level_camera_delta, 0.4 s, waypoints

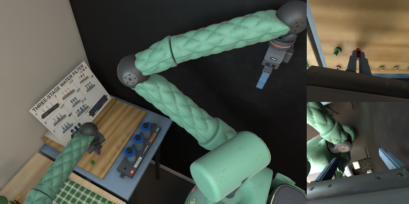R 375 536 567, 0 100 0, 51 0 86, 110. L -332 1126 586, 0 100 0, 64 0 76, 8. Base. Camera 2059, -1 77 64, 100 2 0

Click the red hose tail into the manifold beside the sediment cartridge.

R501500499500500500500 L567467440500536500492 B500500500
